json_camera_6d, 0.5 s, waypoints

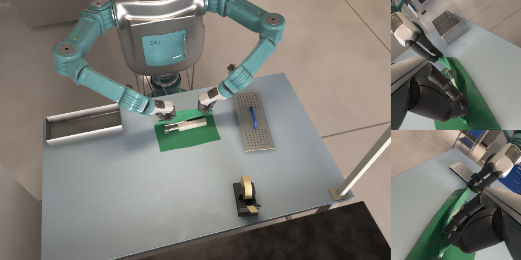R -120 -51 1287, -2 44 90, 97 -23 13, 0, tips 16 43 123, 21 54 125, 4 52 124. L 45 -88 1315, -4 45 89, 97 -21 15, 0, tips 13 -39 125, 21 -47 125, 4 -49 125. Base. Camera 1935, -1 -57 -82
{"right": {"position": [-0.120, -0.051, 1.287], "rotation": [-0.259, -0.868, 0.423, 0.966, -0.225, 0.130], "gripper": 0.000, "thumb": [0.016, 0.043, 0.123], "index": [0.021, 0.054, 0.125], "middle": [0.004, 0.052, 0.124]}, "left": {"position": [0.045, -0.088, 1.315], "rotation": [-0.256, -0.868, 0.427, 0.966, -0.211, 0.150], "gripper": 0.000, "thumb": [0.013, -0.039, 0.125], "index": [0.021, -0.047, 0.125], "middle": [0.004, -0.049, 0.125]}, "base": [0.000, 0.000, 0.000]}

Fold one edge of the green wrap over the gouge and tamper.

{"right": {"position": [-0.111, 0.000, 1.301], "rotation": [-0.255, -0.879, 0.403, 0.967, -0.224, 0.125], "gripper": 0.000, "thumb": [0.017, 0.051, 0.120], "index": [0.020, 0.048, 0.122], "middle": [0.004, 0.050, 0.123]}, "left": {"position": [0.054, -0.040, 1.328], "rotation": [-0.262, -0.875, 0.408, 0.964, -0.218, 0.153], "gripper": 0.000, "thumb": [0.016, -0.056, 0.120], "index": [0.019, -0.038, 0.121], "middle": [0.004, -0.045, 0.123]}, "base": [0.000, 0.000, 0.000]}
